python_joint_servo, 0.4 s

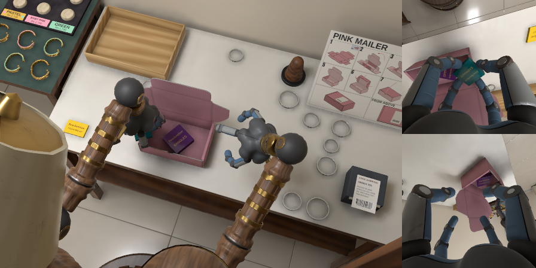R joints 6 5 10 112 39 -103 -93, 620 -206 1013, 31 56 -77, -12 82 55, 93, tips 0 -57 179, 56 0 179, 0 57 179, -56 0 179. L joints -20 10 4 104 -3 -112 -44, 587 103 936, 5 3 -100, -51 86 0, 53, tips 0 36 179, 36 0 179, 0 -36 179, -36 0 179. Torso joints 544. Base. Camera 50 -285 2301, 39 13 -91, 30 -96 -1
right.servo_j([0.107, 0.085, 0.169, 1.961, 0.680, -1.793, -1.624])
right.gripper.move(0.093)
right.move_thumb(0.000, -0.057, 0.179)
right.move_index(0.056, 0.000, 0.179)
right.move_middle(0.000, 0.057, 0.179)
right.move_ring(-0.056, 0.000, 0.179)
left.servo_j([-0.344, 0.170, 0.063, 1.822, -0.056, -1.946, -0.776])
left.gripper.move(0.053)
left.move_thumb(0.000, 0.036, 0.179)
left.move_index(0.036, 0.000, 0.179)
left.move_middle(0.000, -0.036, 0.179)
left.move_ring(-0.036, 0.000, 0.179)
torso.move(0.544)
base.move(0.000, 0.000, 0.000)

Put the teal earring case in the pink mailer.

right.servo_j([0.107, 0.084, 0.169, 1.964, 0.682, -1.794, -1.624])
left.servo_j([-0.483, 0.305, 0.112, 1.578, -0.042, -1.871, -0.446])
left.gripper.move(0.038)
left.move_thumb(0.000, 0.027, 0.176)
left.move_index(0.025, 0.000, 0.174)
left.move_middle(0.000, -0.025, 0.174)
left.move_ring(-0.025, 0.000, 0.174)
